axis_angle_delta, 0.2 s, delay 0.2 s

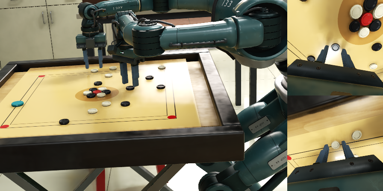R 590 -269 27, 1 1 -100, -100 1 0, 42. L 438 -32 27, 0 0 -100, 70 -71 0, 42. Base. Camera 330 1510 527, 4 -94 -34, -100 -2 -7

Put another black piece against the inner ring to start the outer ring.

right position: 0.0 0.0 0.0
left position: 0.0 -0.1 -1.1; rotation: 0.08 0.91 0.41 0.1; gripper: 3.5
base: 0.0 0.0 0.0
